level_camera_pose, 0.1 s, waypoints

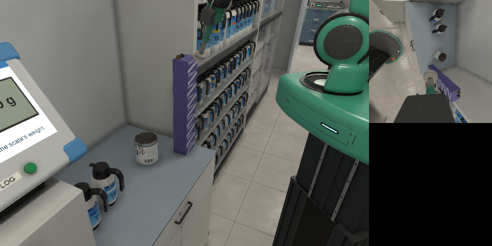R 49 222 799, -22 93 31, -82 -35 46, 40. Camera 816, 1 49 87, 100 -1 0
R512556450478593531418465546040

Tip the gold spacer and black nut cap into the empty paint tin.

R508556467478591534442460571040
